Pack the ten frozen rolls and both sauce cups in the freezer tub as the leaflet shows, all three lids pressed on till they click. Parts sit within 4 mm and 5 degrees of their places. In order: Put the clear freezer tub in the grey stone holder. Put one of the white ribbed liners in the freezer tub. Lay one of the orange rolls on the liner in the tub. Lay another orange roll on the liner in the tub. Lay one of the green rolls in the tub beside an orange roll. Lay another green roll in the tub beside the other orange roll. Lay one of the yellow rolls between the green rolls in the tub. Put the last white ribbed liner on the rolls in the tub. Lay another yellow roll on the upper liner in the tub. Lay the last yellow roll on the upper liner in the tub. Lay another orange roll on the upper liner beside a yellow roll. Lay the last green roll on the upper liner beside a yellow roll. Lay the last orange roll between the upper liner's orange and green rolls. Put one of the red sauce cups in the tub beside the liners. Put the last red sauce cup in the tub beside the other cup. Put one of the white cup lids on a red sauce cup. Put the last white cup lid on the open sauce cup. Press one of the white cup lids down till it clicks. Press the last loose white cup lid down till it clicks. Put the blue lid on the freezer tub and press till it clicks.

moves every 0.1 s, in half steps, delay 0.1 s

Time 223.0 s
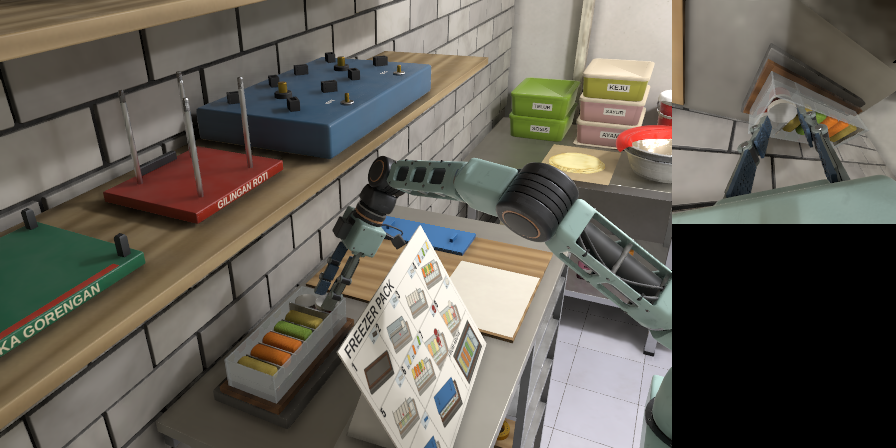C527 R488671511450586485527499404048e570595449

R500504500502500499505
R500504500500500500500
R502502499
hold
hold
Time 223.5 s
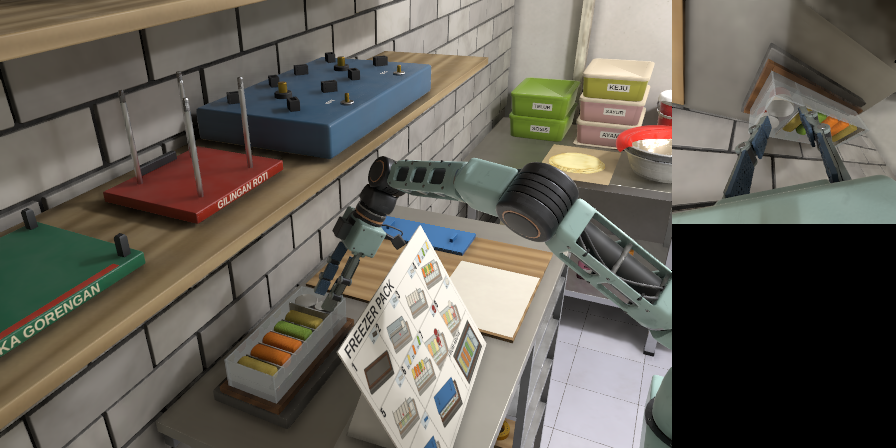C527 R488671511450585486527500404052e570595449

hold
hold
hold
hold
hold
hold
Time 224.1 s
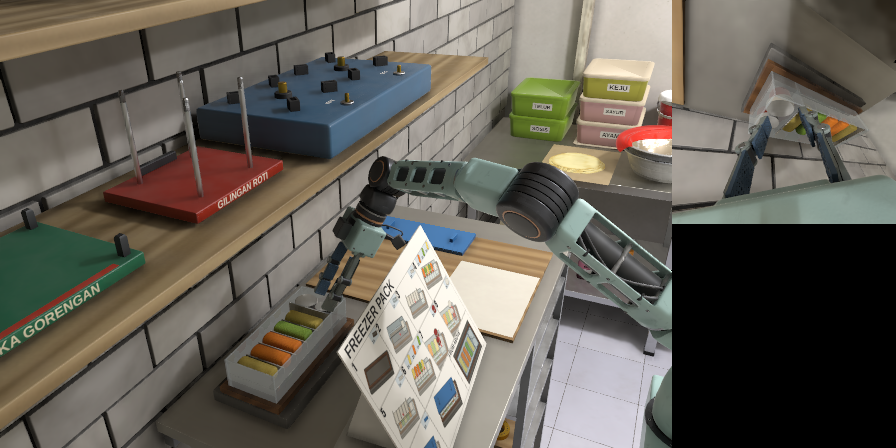C527 R488671511450585486527500404052e570595449

R500502500500500500490
R500502500500500500490
R500502500502500499490
R501502502502500499460
R500502500500500500460
R500500500500500500463
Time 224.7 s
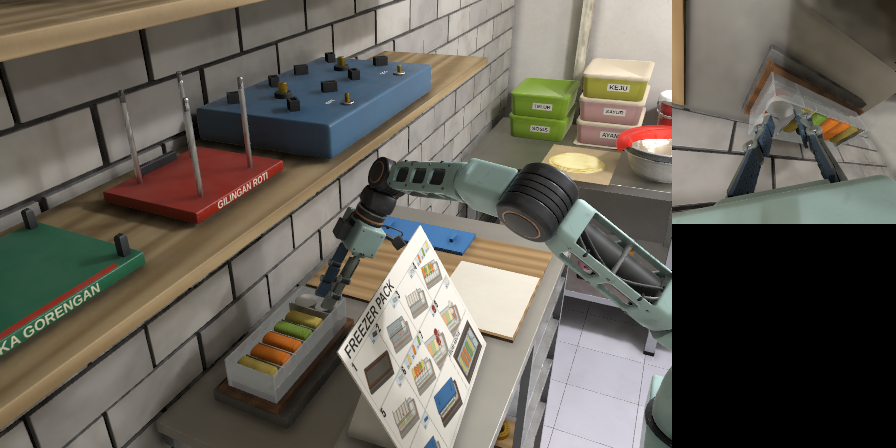C527 R488672511450586486527500404031e570595449

hold
hold
hold
hold
R500506500
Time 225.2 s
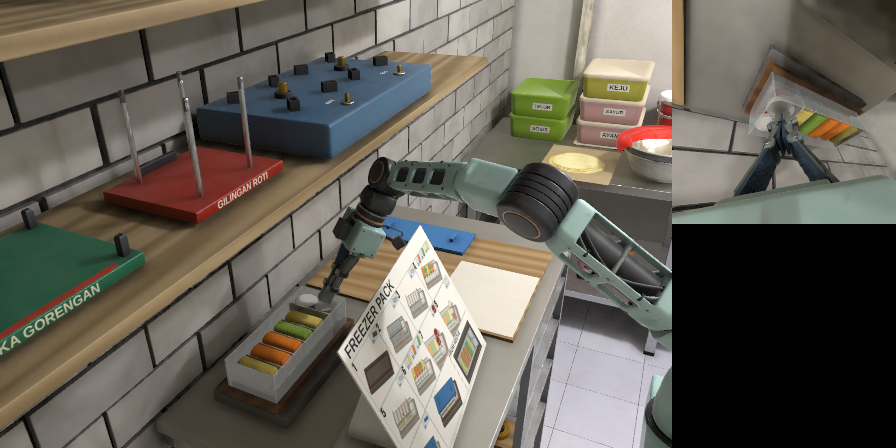C527 R488672511450586486527500404000e570595449

R500516500
R497528499
R493536500
R493540500
R493540500
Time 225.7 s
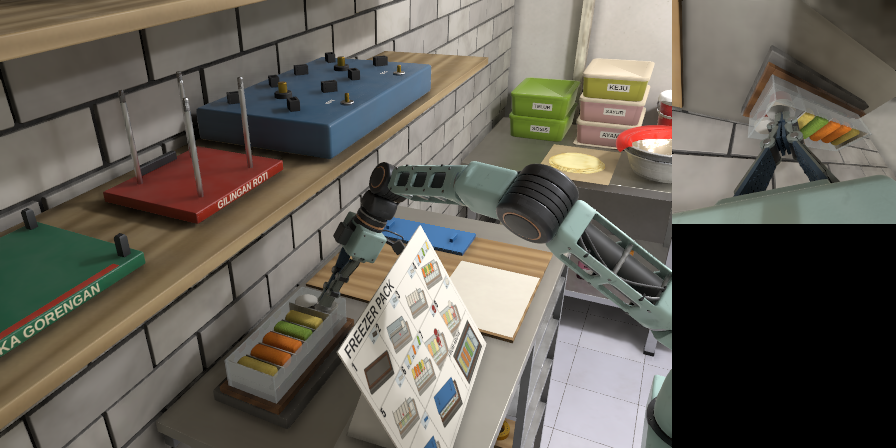C527 R488674511449585486527501404000e569595449

Re486516497
hold
hold
hold
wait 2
R494520499
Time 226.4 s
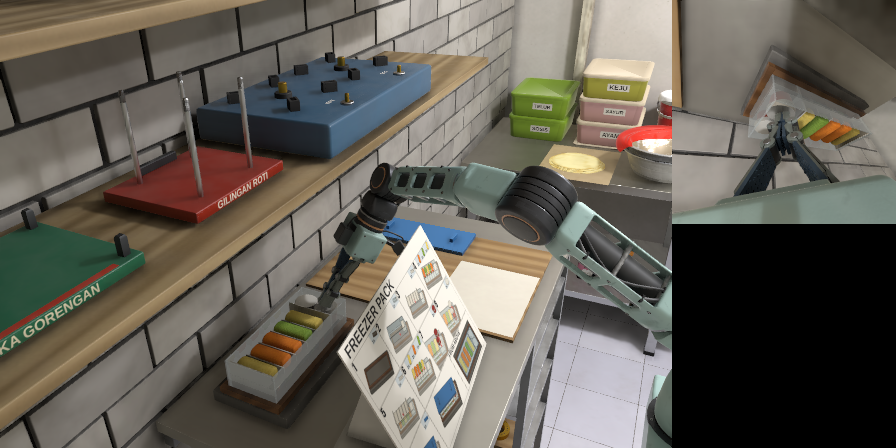C527 R487674511449585486527501404000e568596449

R497500499
R498484501
R500472500
R503476501
R501490502500500500540
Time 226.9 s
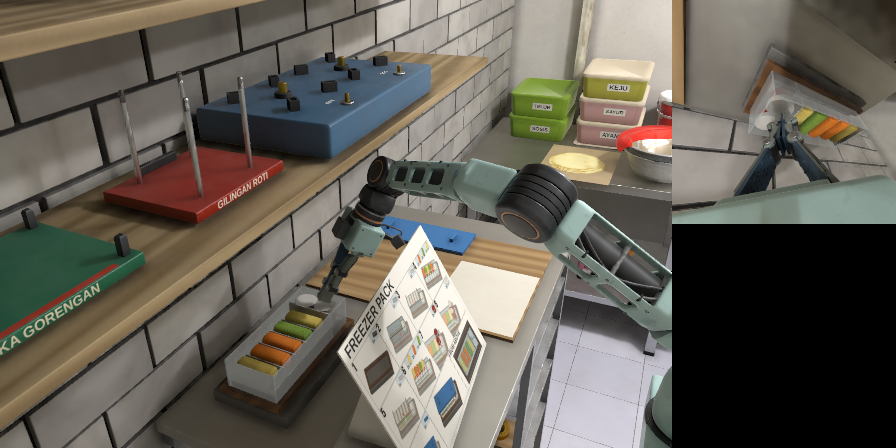C527 R487670511450586486527500404000e569595449

R498500501500500500540
R500502500500500500540
R500500500500500500540
R500500500500500500535
hold
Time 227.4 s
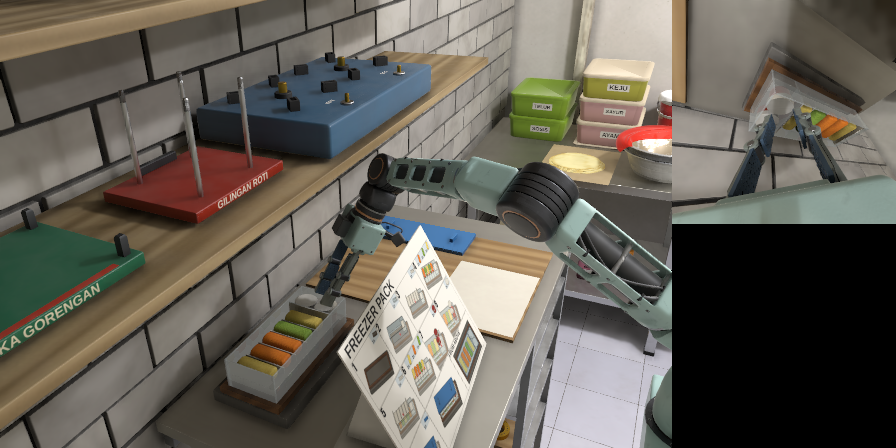C527 R487670511451586486527500404042e570594449

hold
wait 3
R500500500500500500460
R500500500500500500460
R500500500500500500460
R500500500500500500460
